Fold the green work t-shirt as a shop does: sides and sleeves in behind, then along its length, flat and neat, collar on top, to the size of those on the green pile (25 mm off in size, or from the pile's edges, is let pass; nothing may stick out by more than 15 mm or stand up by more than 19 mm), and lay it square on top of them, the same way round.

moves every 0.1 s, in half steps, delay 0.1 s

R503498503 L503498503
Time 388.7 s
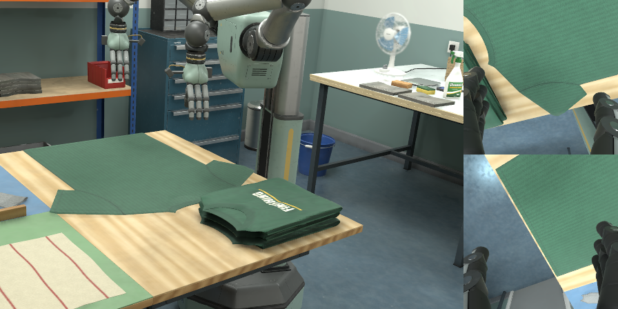C519 R405617797500600500530500405126t500425645i523574647m500574647r477574647e434530867 L479625715500600501470499596126t500576645i523426647m500426647r477426647e551530710

B500502505
B498507517
B496514534
B494520548
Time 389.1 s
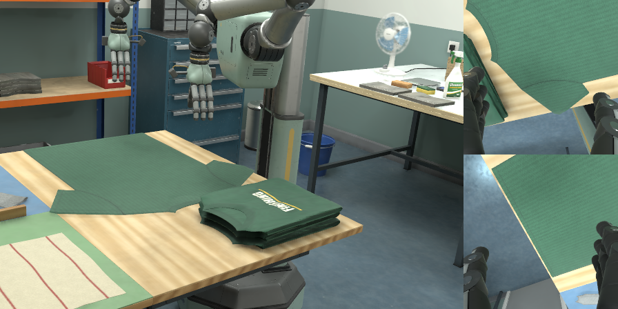C519 R407618792500600499534499406126t500425645i523574647m500574647r477574647e434530864 L484625712500600501467500594126t500576645i523426647m500426647r477426647e554530709

B493525559
B492527565
B492527565
B492525561
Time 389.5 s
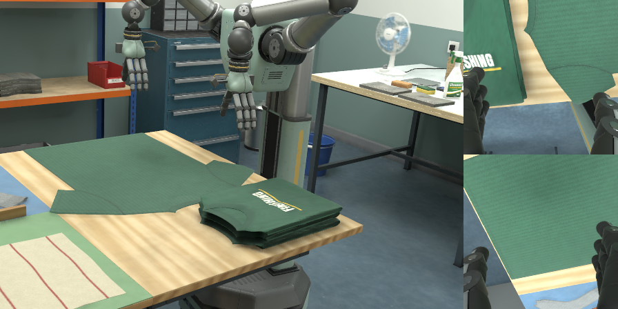C519 R426617759500600500550500414126t500425645i523574647m500574647r477574647e438530838 L516625694500600501450499587126t500576645i523426647m500426647r477426647e583530706

B494521552
B495516541
B497509525
R494500506
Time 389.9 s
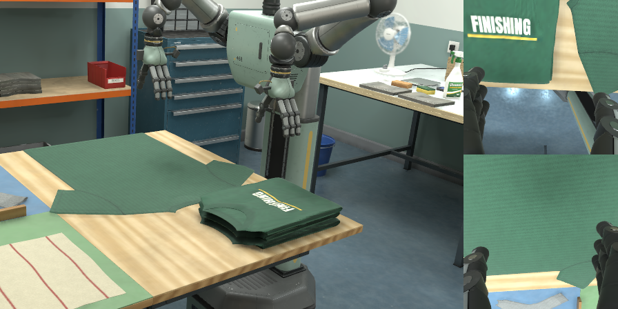C519 R445617737500600500562500422126t500425645i523574647m500574647r477574647e446530814 L543625686499600501438499579126t500576645i523426647m500426647r477426647e610530707

hold
hold
hold
hold
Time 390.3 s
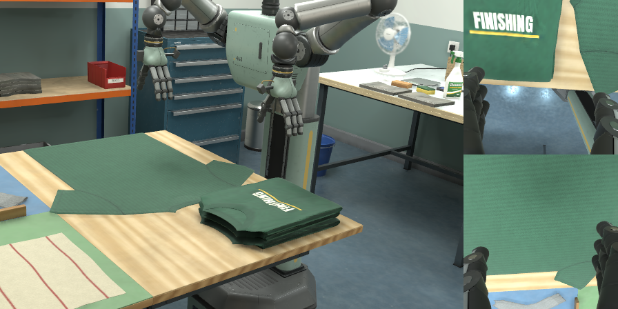C519 R444618737500600500563499422126t500425645i523574647m500574647r477574647e446530812 L543625687500600501438499578126t500576645i523426647m500426647r477426647e612530707

hold
hold
hold
hold
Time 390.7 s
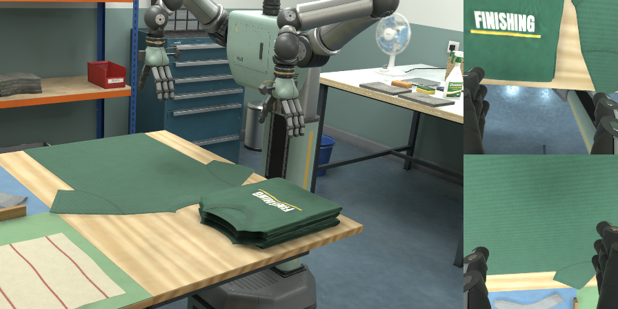C519 R445617736500600500563500422126t500425645i523574647m500574647r477574647e447530812 L544625686499600501438499578126t500576645i523426647m500426647r477426647e613530707

hold
R503496503 L501496501
R503486503e503490494 L501486501e497488497
R500468503e501472496 L501468504e497470497
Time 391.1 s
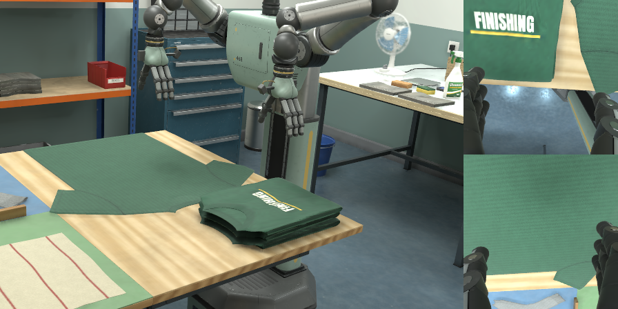C519 R445617736500600500563500422126t500425645i523574647m500574647r477574647e447530812 L544625686500600501438499578126t500576645i523426647m500426647r477426647e612530708

R500454503e501460496 L501454504e496456499
R500450506e504456496 L501448504e497454500
R500450506e504458496 L500450503e496456501
R500458503e503464494 L500458503e496460499
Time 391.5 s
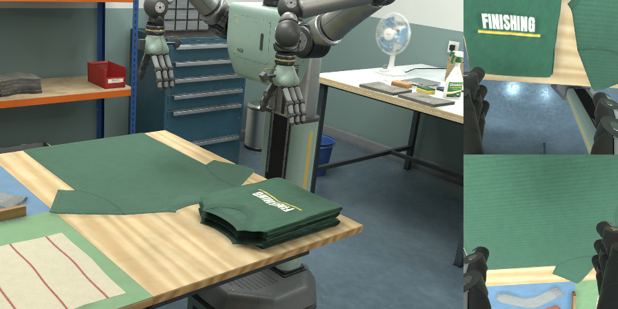C519 R445607736500600500563500422126t500425645i523574647m500574647r477574647e447521812 L544615686499600501438499578126t500576645i523426647m500426647r477426647e613522708

R501472501e499468493 L500470503e496464493
hold
R500498503
hold
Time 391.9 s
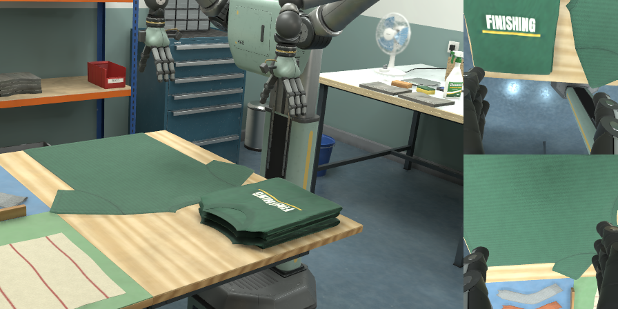C519 R445603736500600500563500422126t500425645i523574647m500574647r477574647e447514812 L544610686500600501438499578126t500576645i523426647m500426647r477426647e612515707

hold
hold
hold
L503498503500498500500
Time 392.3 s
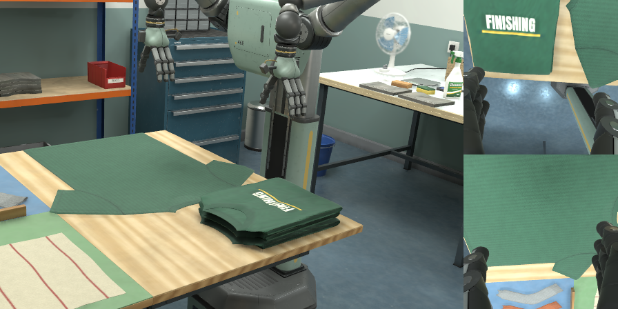C519 R445602736500600500563500422126t500425645i523574647m500574647r477574647e447515812 L544610686499600501438499578126t500576645i523426647m500426647r477426647e612515707

L504502501501494501500
L507508501501488504500
L511512503501482504500
L514516506504476504500
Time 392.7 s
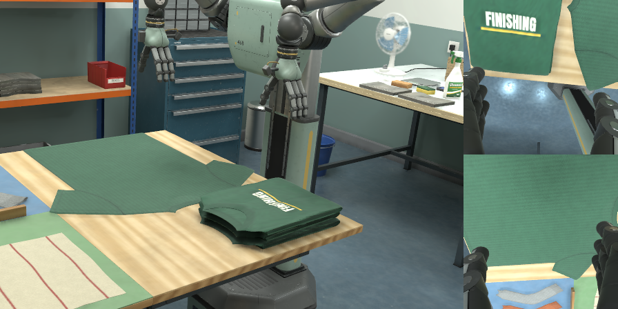C519 R445602736500600500563500422126t500425645i523574647m500574647r477574647e447515812 L545612686498600502433497574126t500576645i523426647m500426647r477426647e614517707

L514520506506472506500
L513526507507468507500
L510534513508466509500
L506538517510464507500
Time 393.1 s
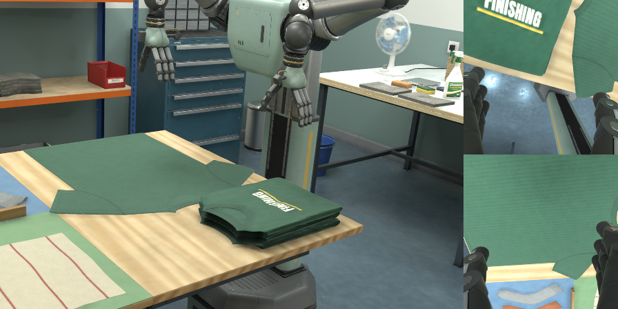C519 R445602736500600500563500422126t500425645i523574647m500574647r477574647e447515812 L547617687492599506418490557126t500576645i523426647m500426647r477426647e620524706

L501542521513460507500e524558487
L494548528516458507500e524570485
L484552535518458507500e518578482
L476554544520460506500e510582479
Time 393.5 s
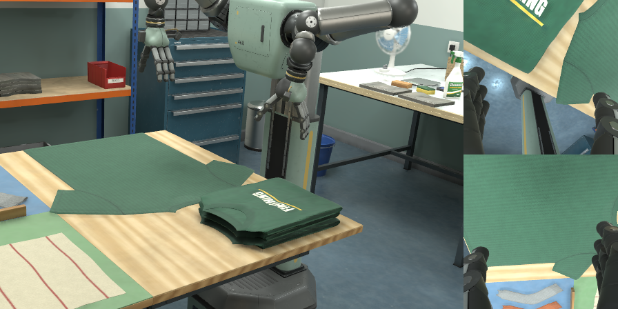C519 R445602736500600500563500422126t500425645i523574647m500574647r477574647e447515812 L546627692484598513406480528126t500576645i523426647m500426647r477426647e627537704

L466554551520460503500e500584475
L457550556523462500500e487586470
L450548563524466499500e476586467
L445544569523470497500
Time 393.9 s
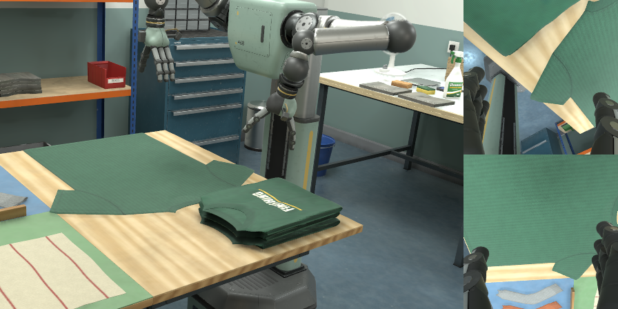C519 R445602736500600500563500422126t500425645i523574647m500574647r477574647e447515812 L538639703477594524403477496126t500576645i523426647m500426647r477426647e627554699

L440540573520472494500
L442534575517474492500e442570464
L443528579516478490500e431552464
L445522578513480487500e422538464
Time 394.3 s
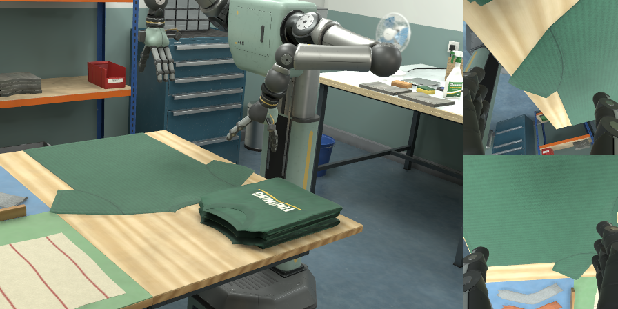C519 R445602736500600500563500422126t500425645i523574647m500574647r477574647e447515812 L525647719476591533405484473126t500576645i523426647m500426647r477426647e617571692

L453520572509482486500e417528467
L462516566504484484500e414516470
L470514561500486483500e414504473
L479512552494488483500e410498477
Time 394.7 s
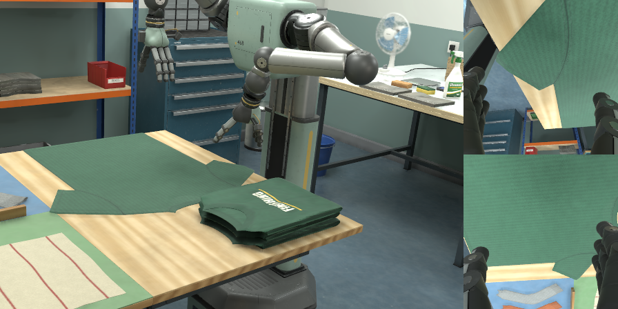C519 R445602736500600500563500422126t500425645i523574647m500574647r477574647e447515812 L515652734482592535408497461126t500576645i523426647m500426647r477426647e600577685

L484512541492488483500e411486481
L490512530490488484500e417478487
L496510521486488486500e421474491
L500508511483488489500e428470495
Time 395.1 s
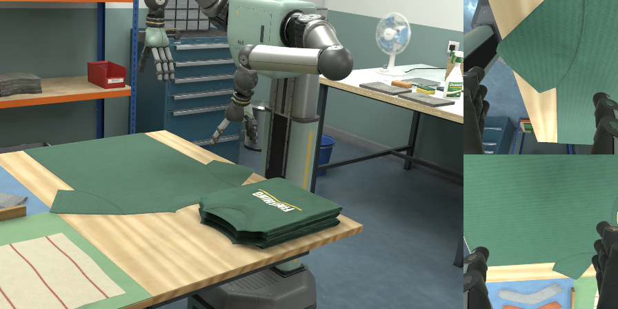C519 R445602736500600500563500422126t500425645i523574647m500574647r477574647e447514812 L513655741491596527412505452126t500576645i523426647m500426647r477426647e581574681

L503506503482488490500e434464498
R501498504 L506506494482488490500e439462501
Re501504496 L507504490483490491500e446460503
L507502487484492493500e456466507
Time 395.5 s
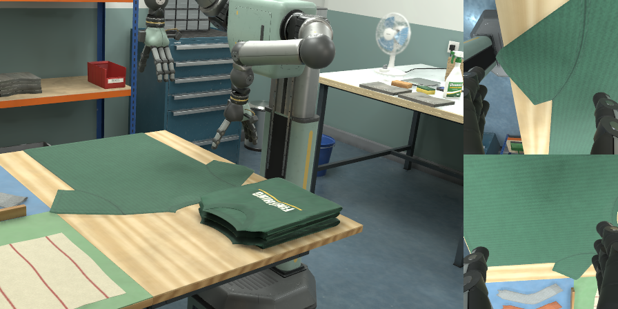C519 R445602736500600500563500422126t500425645i523574647m500574647r477574647e447514812 L514657740496599513417505444126t500576645i523426647m500426647r477426647e567567680

L507500487484492496500e462468507
L506498489486492497500e469476506
L503498489489494497500e476480504
L503500492493496499500e483486506
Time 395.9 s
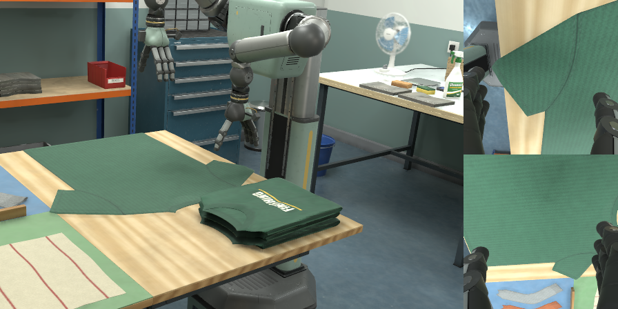C519 R445602736500600500563500422126t500425645i523574647m500574647r477574647e447514812 L515657737499600503421501439126t500576645i523426647m500426647r477426647e559560682

L503498497496498499500
L501498501
hold
hold
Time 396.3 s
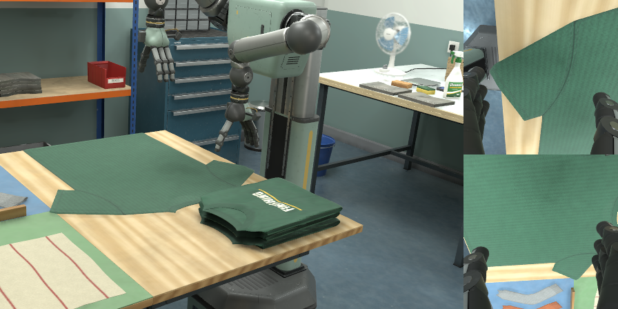C519 R445602736500600500563500422126t500425645i523574647m500574647r477574647e447514812 L515657735500600500422500438126t500576645i523426647m500426647r477426647e556558682

L500498503
hold
hold
L500496506
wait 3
R499500510500498500500t500503500i500497500m500497500r500497500 L500500503t500496500i500504500m500504500r500504500
R499504518500496500500t500507500i500493500m500493500r500493500 Lt500493500i500507500m500507500r500507500
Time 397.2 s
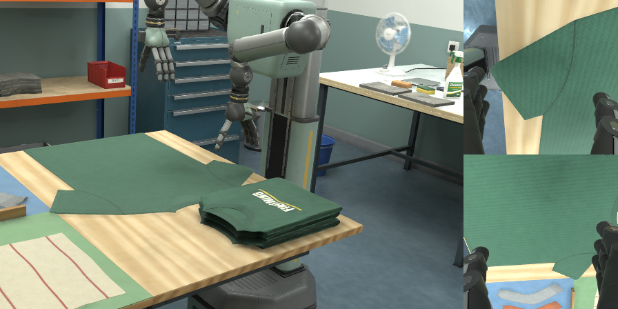C519 R445602736500600500563500422126t500425645i523574647m500574647r477574647e447514812 L515657736500600500422500438126t500576645i523426647m500426647r477426647e556558682

R496508530500492500500t500510500i500490500m500490500r500490500 L501502504t500490500i500510500m500510500r500510500
R493512541500488500500t500511500i500490500m500490500r500490500 L501504507t500489500i500510500m500510500r500510500
R491516554500482500500t500509500i500490500m500490500r500490500 L503506508t500490500i500510500m500510500r500510500
R488520562500480500500t500507500i500489500m500489500r500489500 L503506508t500492500i500511500m500511500r500511500
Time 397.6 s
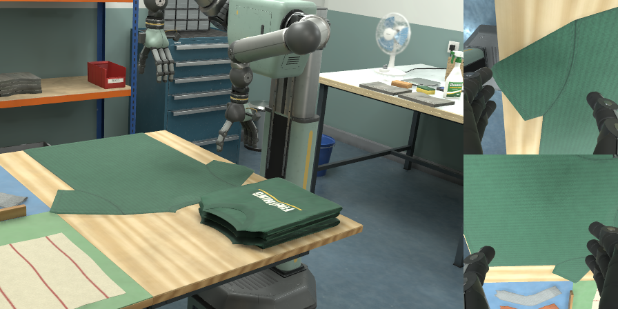C519 R444604742500600500567500426112t500434646i523564647m500564647r477564647e443514816 L515658736500600500422500438112t500566645i523436647m500436647r477436647e555558682

R487524569500476500500t500506499i500489499m500489499r500489499 L503506508t500494500i500511500m500511500r500511500
R488528571500476500500t500506499i500489499m500489499r500489499 L503508508t500494500i500511500m500511500r500511500
R487532575500474500500t500507500i500489500m500489500r500489500e472504556 L503510508t500494500i500511500m500511500r500511500
R487532575500472500500t500508499i500489500m500489500r500489500e474504556 L503508508t500493499i500511500m500511500r500511500
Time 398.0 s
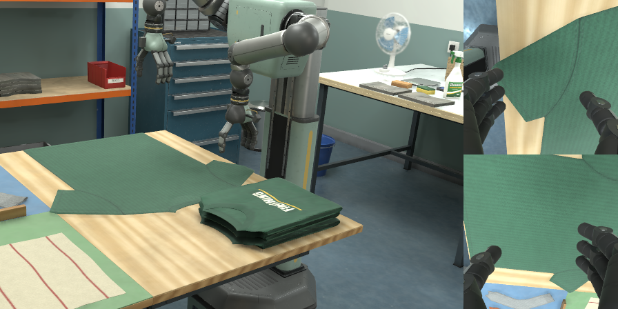C519 R441610756500600500579500439091t500442645i523551646m500551646r477551646e436514828 L516660737500600500422500438091t500558646i523449647m500449647r477449647e554560682

R487534575500472500500t500509499i500489500m500489500r500489500e476508555 L504508510t500492499i500511500m500511500r500511500
R486536573501474499500t500509500i500488500m500488500r500488500e476510552 L504508510t500491500i500512500m500512500r500512500
R486538571501472499500t500510500i500489500m500489500r500489500 L503510508t500490500i500510500m500510500r500510500
R487536566500472500500t500510500i500495500m500495500r500495500 L503510508t500490500i500505500m500505500r500505500
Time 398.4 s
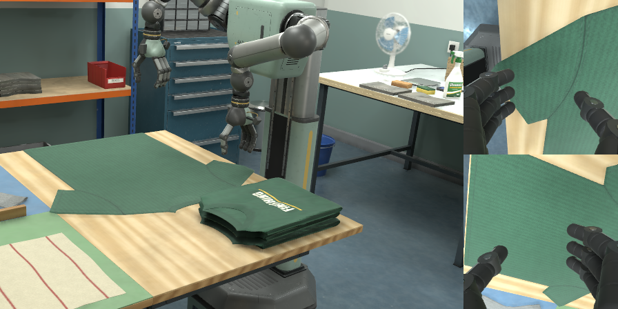C519 R438618772500600500590500456070t500450645i523538646m500538646r477538646e430515841 L517662739500600500422500438071t500550645i523462647m500462647r477462647e553562683

R488540565500474500500t500510500i500495500m500495500r500495500e472532548 L503508508t500490500i500504500m500504500r500504500
R487540564500474500500t500510500e467542549 L503508508t500490500
R488540562500474500500t500507500i500500501m500500501r500500501e467550549 L504508510t500498500i500501500m500501500r500501500
R488542562500472500500t500508499i500495499m500495499r500495499e473548549 L504508510t500492499i500505499m500505499r500505499
